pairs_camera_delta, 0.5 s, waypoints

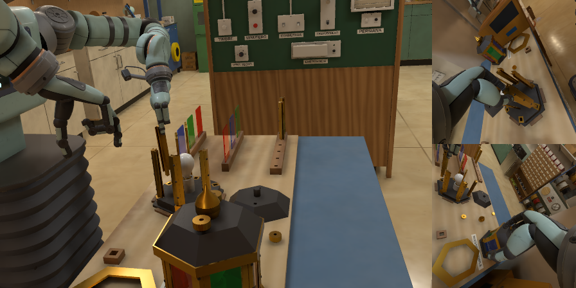R -181 2 609, 8 93 35, 91 -21 35, 40, tips 13 3 104, 13 75 105, 5 37 62. L -129 -36 999, 7 93 35, -26 -32 91, 0, tips 13 -29 104, 14 -45 106, 6 -38 53. Base. Camera 491, -8 -93 -35

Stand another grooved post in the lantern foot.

R: position x=+0 y=+0 z=+0 grip=+1 thumb thumb_x=+0 thumb_y=+0 thumb_z=+1 index index_x=+0 index_y=+0 index_z=+0 middle middle_x=+0 middle_y=+0 middle_z=+0 | L: position x=+1 y=+10 z=+4 rotation rx=+0.0 ry=+0.0 rz=-0.1 thumb thumb_x=+2 thumb_y=-10 thumb_z=-3 index index_x=+1 index_y=+10 index_z=-4 middle middle_x=+0 middle_y=+0 middle_z=+0 | base forward=+0 left=+0 turn_left=+0.0
